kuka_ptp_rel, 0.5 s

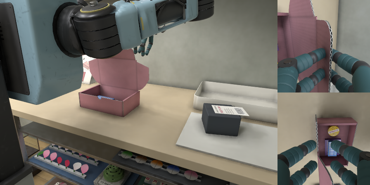R joints 111 40 -96 90 -66 89 51, 495 -138 1122, -1 19 -98, -100 2 2, 21, tips 19 -19 131, 19 18 131, -19 19 131, -19 -19 131. L joints 141 22 -123 123 -103 61 102, 485 49 1123, 71 0 -71, 71 -1 71, 0, tips 18 8 131, 19 -4 129, -19 -4 130, -19 9 131. Torso joints 726. Base. Camera -280 -493 1223, 85 40 -33, 43 -90 1

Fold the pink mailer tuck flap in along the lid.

R: PTP_REL {A1 -4.94, A2 -23.58, A3 -1.16, A4 -29.48, A5 4.76, A6 10.03, A7 -4.05}
R: GRIP(21.4)
R: SET_middle({middle_x 0.0, middle_y -1.1, middle_z -0.6})
L: PTP_REL {A1 -6.92, A2 -16.97, A3 -9.00, A4 8.25, A5 -30.76, A6 24.06, A7 34.33}
L: SET_index({index_x 0.0, index_y 1.2, index_z 0.0})
SET_torso({t1 -0.9})
